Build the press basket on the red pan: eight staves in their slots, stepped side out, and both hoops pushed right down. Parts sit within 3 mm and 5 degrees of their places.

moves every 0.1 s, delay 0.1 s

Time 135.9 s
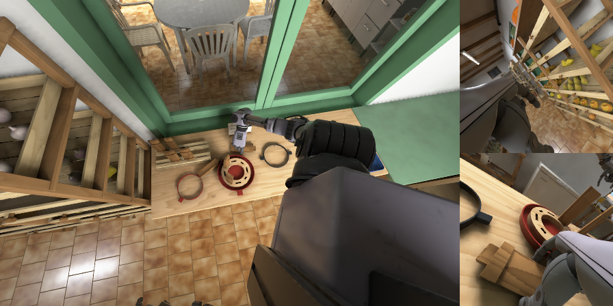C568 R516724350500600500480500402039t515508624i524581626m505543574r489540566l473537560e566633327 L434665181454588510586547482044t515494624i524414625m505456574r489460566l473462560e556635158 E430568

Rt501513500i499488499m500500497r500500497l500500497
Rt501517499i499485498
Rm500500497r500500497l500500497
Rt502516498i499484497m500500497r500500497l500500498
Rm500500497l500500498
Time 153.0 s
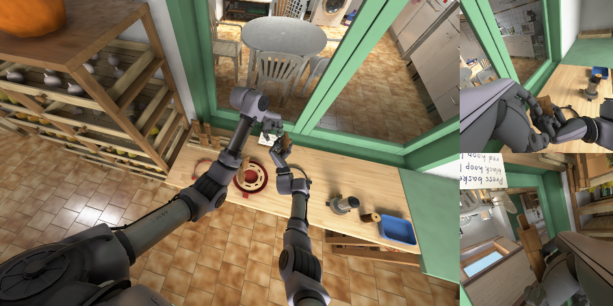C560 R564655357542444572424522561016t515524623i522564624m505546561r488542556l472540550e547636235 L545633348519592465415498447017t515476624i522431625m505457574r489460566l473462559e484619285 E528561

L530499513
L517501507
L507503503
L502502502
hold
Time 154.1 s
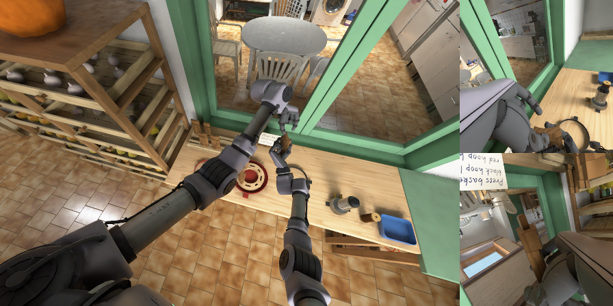C561 R567655353542444572424522561016t515524623i522564624m505546561r488542556l472540550e551636231 L563632350520592466416498446018t515476624i522431625m505457574r489460566l473462559e493606287 E528561

hold
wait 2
L500502500t500499500i500501500
L501506499t500494499i499505499m500500499r500500499l500500499
L502512499t500499500i500501500m500500501r500501500l500501500
L502516499t500498500i500502500m500499500r500501500
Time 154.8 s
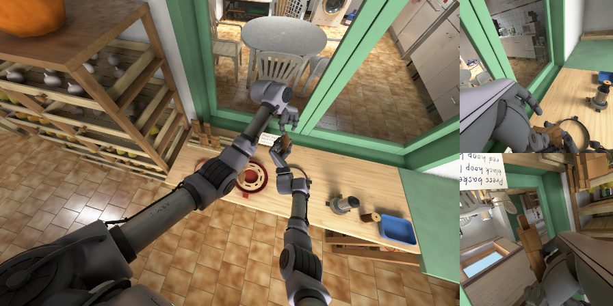C561 R567655353542444572424522561016t515524623i522564624m505546561r488542556l472540550e551636232 L563633350520592466416498446016t515475624i522432625m505457574r489460566l473462559e493606287 E528561

L502519499t501493499i500507499m500500498r500500499l500500499
L502519498t500499500i500501500m500501500r500499500l500499500
L502516498t500498500i500502500m500501500
L502513498t500494499i499506499m500500498r500500498l500500499
L501509499t500500501i500501501m500499501r500500501l500500501
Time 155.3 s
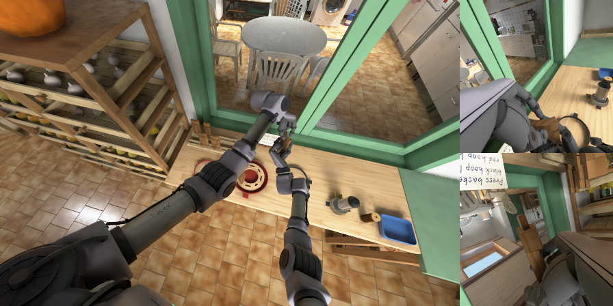C561 R567655353542444572424522561016t515524623i522564624m505546561r488542556l472540550e551636232 L564643349520592466416498446009t515471624i522436625m505457574r489460566l473462559e492609286 E528561

L501506500t500498501i500502501
Lt500499501i500502501m500500502l500500501
Lt500496500i500505500
Lt500495500i500506500
Lt500495500i500506500
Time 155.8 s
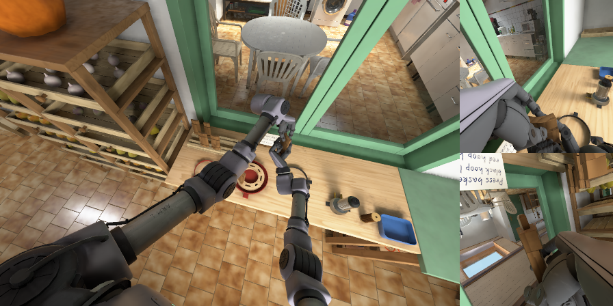C561 R567655353542444572424522561016t515524623i522564624m505546562r488542556l472540550e551636232 L565645349520592466416498446003t515467624i521441626m505456574r489460566l473462560e492609285 E528561

Lt500499499i500502499
Lt500492497i499508496m500500499r500500498l500500499
Lt502485494i499514493m500500497r500500497l500500497
Lt502481493i499518492
Rt501509499 Lm500500497r500500497
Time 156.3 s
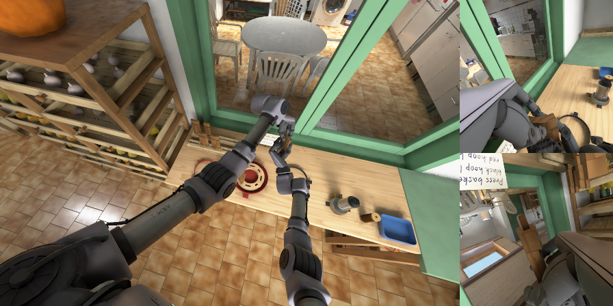C561 R567655353542444572424522561016t515524623i522563624m505546561r488542556l472540550e551636232 L565645349520592466416498446000t515464624i521445625m505456572r489460564l473462558e492609285 E528561

Lm500500497r500500497l500500498
Lm500500497l500500498
Lm500500497r500500497l500500498
Lm500500497l500500498
hold
Rt500507499i499492497m500500501 Lm500500497r500499497l500499498
Rt500502500i500497499
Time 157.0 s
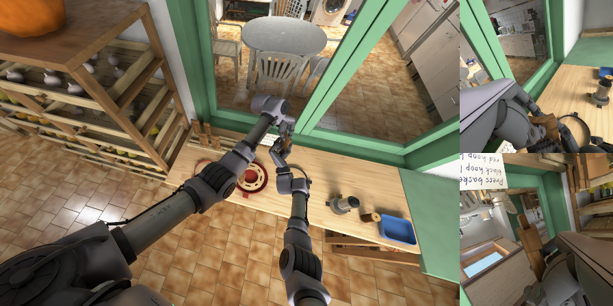C561 R567655353542444572424522561016t516524623i522563624m505546561r488542556l472540550e551636232 L565645349520592466416498446000t514464624i521445625m505456567r489460559l473462554e492609285 E528561

Rt500499500i500501500
Lm500499498r500499499l500499498
hold
Rt500499500i500501500
Rt500497500i500503500
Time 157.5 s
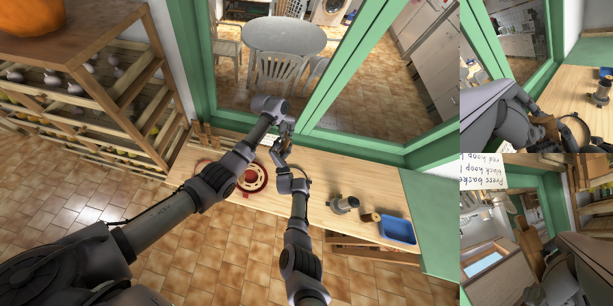C561 R567655353542444572424522561019t516522623i522566624m505546562r488542556l472540550e551636232 L565645349520592466416498446000t513464624i521445625m505455563r488458556l472461551e492609285 E528561

R500500500t500492500i501510501m500498503r500499503l500499503 Lt506483494r500499499l500499500
Rt499489501i501514502m500499506r500498506l501498505
Rt499488501i501515501m500497507r500498507l501497506
Rt500488501i501513501m500499509r500499506l500499505
Rt500488500i501512500m500501507r500500504l500500504
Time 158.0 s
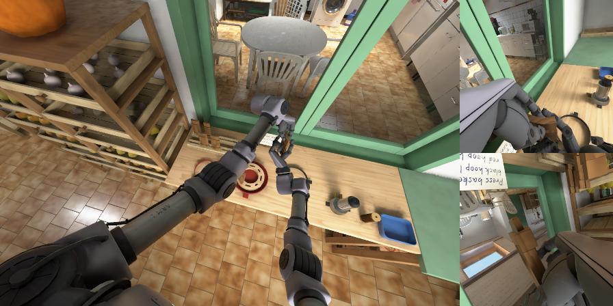C561 R567655353542444572424522561036t515511624i523580626m505544567r489540561l473538555e551636232 L565645349520592466416498446000t513464624i521445625m505455563r488457555l472460551e492609285 E528561

Rt500488500i501512500m500502508
Rt500490500i501511500m500501506
Rr500500501l500500501
Rt500498500m500500502
Rm500500502
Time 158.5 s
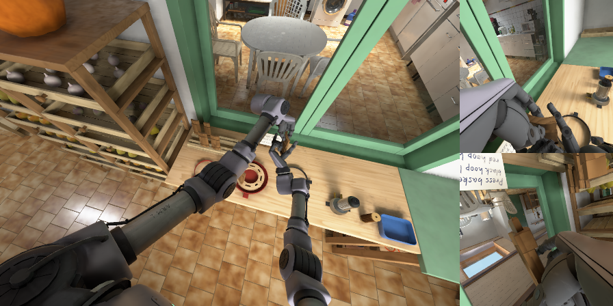C561 R567655353542444572424522561062t515494624i525598626m505544578r489540565l473538559e551636232 L565645349520592466416498446000t513464624i521445625m505455563r488457555l472460551e492609285 E528561

hold
Rm500500499
Rm500499497
Rm500499496
Rm500499499 Lt507482494
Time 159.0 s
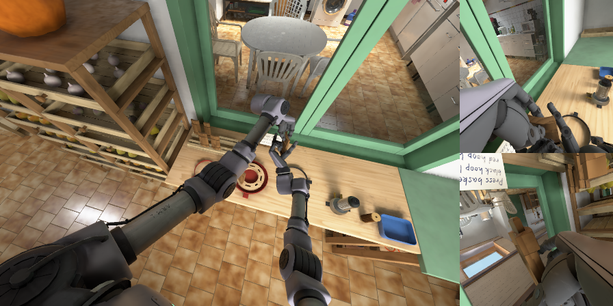C561 R567655353542444572424522561062t515494625i525599626m505544578r489540566l473538560e551636232 L565645349520592466416498446000t513464624i521445625m505455563r488457555l472460551e492609285 E528561

Rm500499498
Rm500499498
hold
Rm500500498
hold
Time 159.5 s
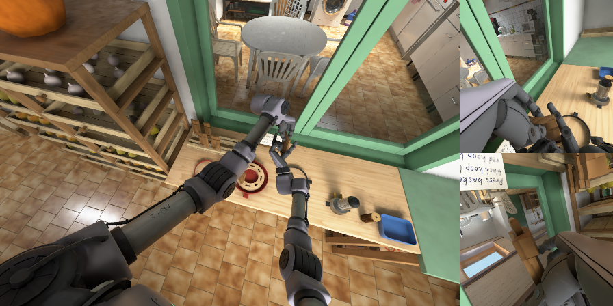C561 R567655353542444572424522561062t515494625i525599626m505543575r489540566l473538560e551636232 L565645349520592466416498446000t515464624i521445625m505455563r488457555l472460551e492609285 E528561

hold
hold
R500501499
R499501496
R498502490
R496504485
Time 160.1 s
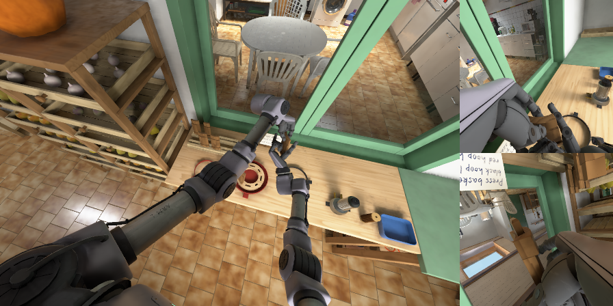C561 R567655353542444572424522561062t515494625i525599626m505543574r489540566l473538560e550637231 L565645349520592466416498446000t515464624i521445625m505455563r488457555l472460551e492609285 E528561

R495504482
R495504481501500501500m500500501
R495504480
R495504480
R495504481
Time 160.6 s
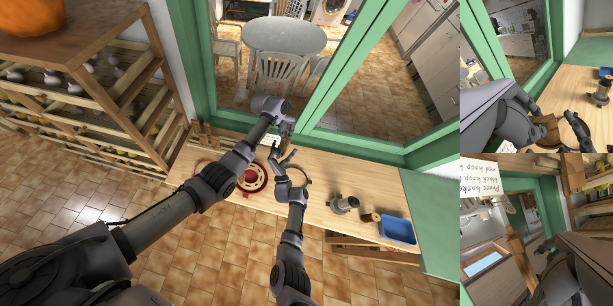C561 R565657343542444572424521561062t515494625i525599626m505543574r489540566l473538560e544645219 L565645349520592466416498446000t516464624i521445625m505455563r488457555l472460551e492609285 E528561

R496504484
R497502489
R498501494
hold
hold
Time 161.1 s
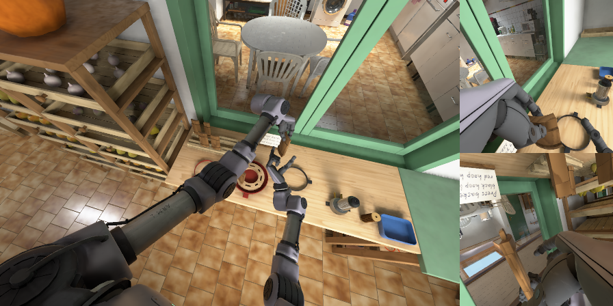C561 R563659336542444572424521561062t515494625i525599626m505543574r489540566l473538560e539649212 L565645349520592466416498446000t516464624i521445625m505455563r488457555l472460551e492609285 E528561

hold
R501500497499500496500t500503500i500497500
R502501492498501492500t500506500i499494500
R503502484497502485500t500509500i499491500
R504503477496503477500t500504500i500496500
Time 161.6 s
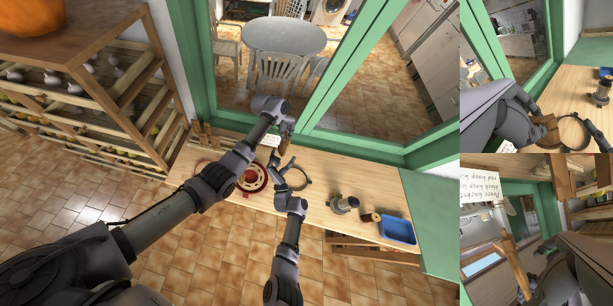C561 R560659338539443572425526561057t515497625i525595626m505543575r489540566l473538560e536649213 L561645353520592466416498446000t516464624i521445625m505455563r488457555l472460551e489609289 E528561

R506503472495504470500t500504500i500497500
R508503469494505466500i500498500
R509502469494504465500t500507500i499493500m500500498r500500498l500500498 L499499503
R509500471495503466500t500501500i500499500m500501500r500499500l500499500 L497498506
R509500471495503465500t500503500i500498500l500499500 L492497514
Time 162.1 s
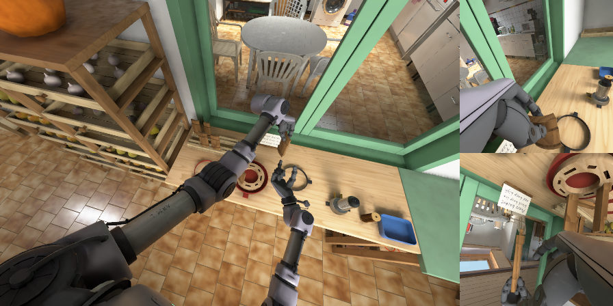C561 R565661319510436577456566561046t515505625i524588626m505543574r489540566l473538559e534654195 L565645350520592466416498446000t516464624i521445625m505455563r488457555l472460551e492609286 E528561

R509500470495502465500t500498500i500502500m500500501r500500501l500500501 L487498519
R509500469495501466500 L481500522
R511499467494501466500 L477502521
R510499467494500466500 L473506517
R509499467494499466500 L470508513500501500500
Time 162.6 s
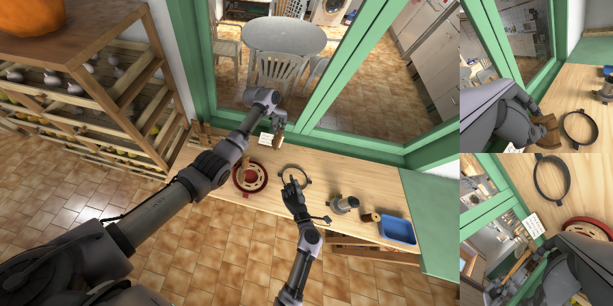C561 R566661306472452583510584553046t515505625i524588626m505544574r489540566l473537560e530655184 L553645363520592466416498446000t516464624i521445625m505455563r488457555l472460551e484604296 E528561

R509499468494499466500 L470511509500503500500
R509499470494498466500 L470512507500504501500
R508498471494497466500 L469514504500505501500
R507498472493497467500 L471515501500506501500
R507499471492497467500 L471516499500507501500
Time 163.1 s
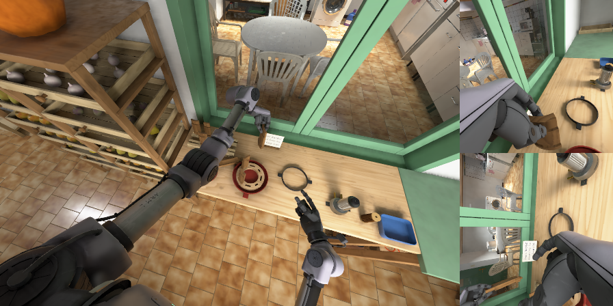C561 R573662285449490585560566544046t515505625i524588626m505544574r489540566l473537560e534654165 L540651364517592465413498451000t516464624i521445625m505455563r488457555l472460551e478609297 E528561

R507498471492496466500 L470516498500507501500
R507498471492495466500 L472517495500507502500
R506499470491495467500 L473518493500507502500t504482493
R506499470490495467500 L474519492500507501500
R505500470490495467500 L475521489500507501500
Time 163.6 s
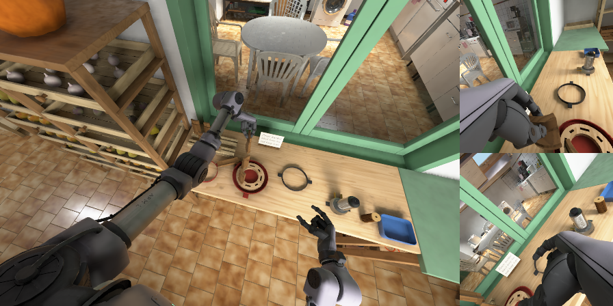C561 R577663268451537579587525543046t515505625i524588626m505544574r489540566l473537560e533651152 L524661362510593464407496463000t516464624i521445625m505455563r488457555l472460551e469616297 E528561

R505500472490494468500 L478521486500507501500
R505500473489494468500 L481521484500507501500
R504501473488494467500 L484522482500506502500
R503503474487494468500 L488522479500506502500
R503504474487494469500 L494521476501507501500
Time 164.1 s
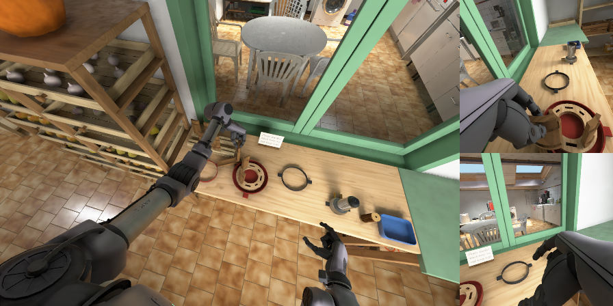C561 R581664252479576562582479553046t515505625i524588626m505544574r489540566l473537560e526646142 L512673354503593463403493475000t515464624i521445625m505455563r488457555l472460551e462626292 E528561

R503505474487494469500 L499520476501507501500
R503507476487495471500 L503518476500506501500
R503509480488495475500 L505515479500505501500
R502507487492497483500 L505509486500503501500
R501505493495498490500 L504505492500502500500
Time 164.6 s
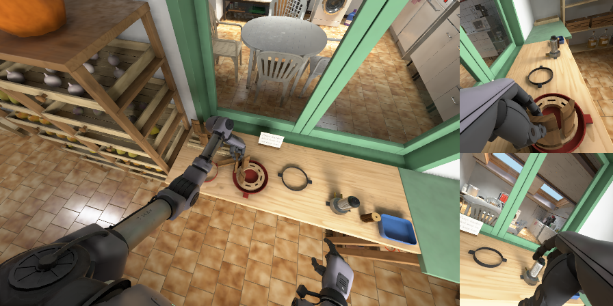C561 R585668237520589541557455569046t515505625i524588626m505544574r489540566l473537560e512640137 L511683342497593464401492486000t515464624i521445625m505455563r488457555l472460551e461635283 E528561

R500502498 L502502497
hold
hold
hold
hold
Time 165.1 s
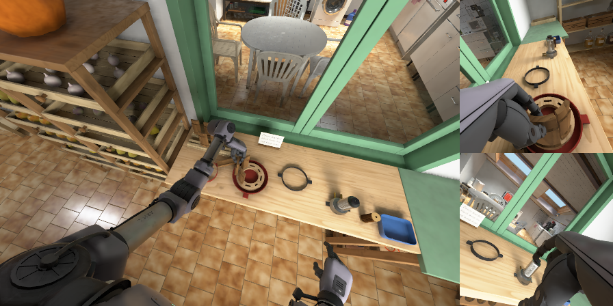C561 R585669235528588538552453572046t515505625i524588626m505544574r489540566l473537560e510639136 L512685339497593464401492488000t515464624i521445625m505455563r488457555l472460551e462636281 E528561

R500500500 L502500500
L504501500501500500500
L505501499
L505502499
L505502499
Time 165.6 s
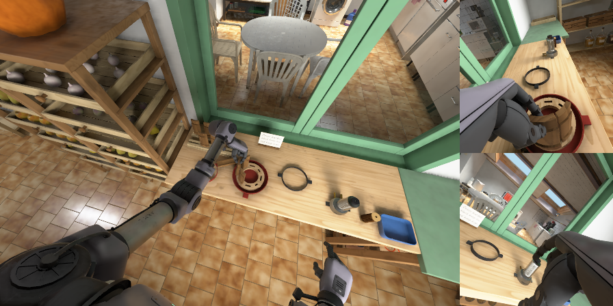C561 R585669235527588538552453572046t515505625i524588626m505544574r489540566l473537560e510639136 L514685339497594465401492488000t515464624i521445625m505455563r488457555l472460551e463636281 E528561

L506501499501499499500
L506501499
L505502498500500500500
L503502499
L501502500
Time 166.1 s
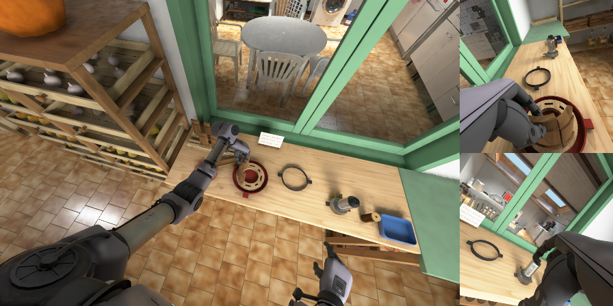C561 R585669235527588538552453572046t515505625i524588626m505544574r489540566l473537560e510639136 L517686338497594466401493487000t515464624i521445625m505455563r488457555l472460551e465635280 E528561

L500503500
L500504500
L500505500
L500506500
L500506501
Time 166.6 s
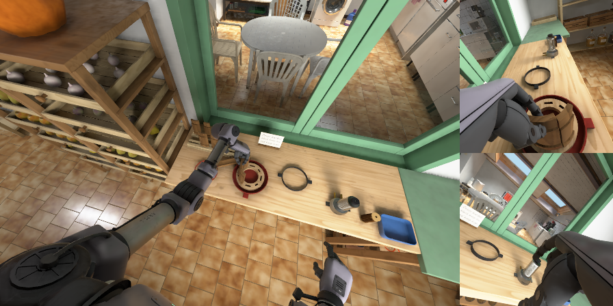C561 R585669235527588538552453572046t515505625i524588626m505544574r489540566l473537560e510639136 L517689338497594466401493487000t515464624i521445625m505455563r488457555l472460551e465635280 E528561

L500505501
L500505500
L500505500
L500505500
L500503501
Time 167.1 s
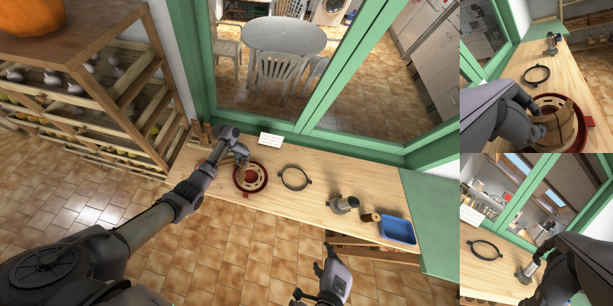C561 R585669235527588538552453572046t515505625i524588626m505544574r489540566l473537560e510639136 L517692338497594466401493487000t515464624i521445625m505455563r488457555l472460551e465635280 E528561

L500502500
L500501500
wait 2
Lt502490497i499509496
L500500499t500499500i500501500
L500499499t500501500i500499500
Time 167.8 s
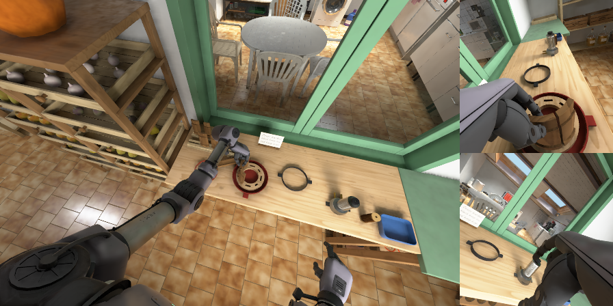C561 R582668239527588538551453572046t515505625i524588626m505544574r489540566l473537560e508639139 L513692342498594466401493487000t515464624i521444625m505455563r488457555l472460551e462634284 E528561

L500499500
L500497501t500501500
L500493501i500499500
L500487502t501504500i501496500
L499482503500498500500t501509500i501490500m500501505r500502504l500502504
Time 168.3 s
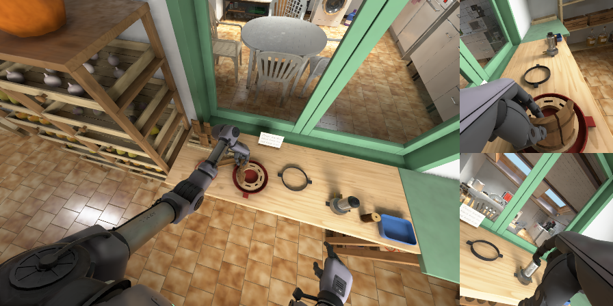C561 R585669235527588538552453572046t515505625i524588626m505544574r489540566l473537560e510639136 L517690339497594466401493487003t515466624i521442626m505455563r488457555l472460551e465635280 E528561

L495480505499494500500t500509500i501490500m500502507r500503506l501503505
L489481506498488500500t499500500i500499500m500501508r500502508l501502506
L481489507498480499500t500499500i500501500m500500506l500501505
L474498508498473499500t500502500i500498500m500499504r500500504
L468507508497469499500t500508500i501492500r500500503
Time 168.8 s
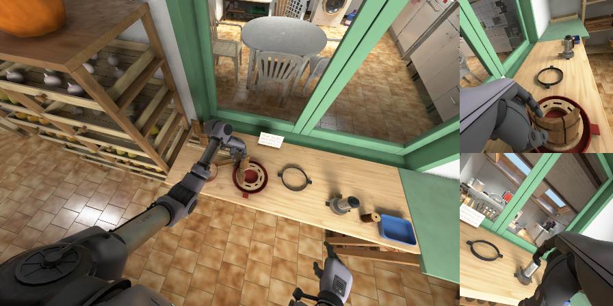C560 R582668239527588538551453572046t515505625i524588626m505544574r489540566l473537560e508639139 L508681345507593464407493464011t515472624i522435626m505457572r489459564l473462558e456638281 E528561

L467511509497467498500t500511500i501489500l500500501
L468515508498467497500t500512500i501489500m500500501
L469518507498466497500t500511500i501489500
L471519506498466497500t500508500
L473520507499467498500
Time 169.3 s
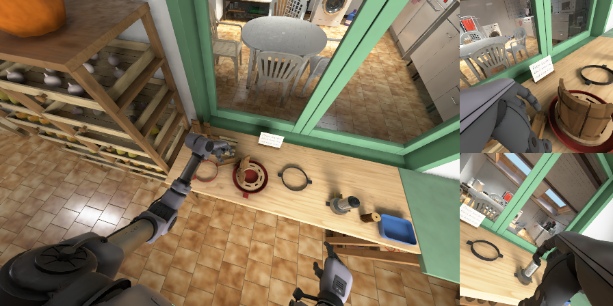C561 R585669235527588538552453572046t515505625i524588626m505544574r489540566l473537560e510639136 L495689347531591472445493417034t515487625i524420626m505456574r489460566l473463559e441649265 E528561

L475523506499467498500
L477525505500466497500
L480528504500466497500
L484530503500467497500
L490529503501469498500
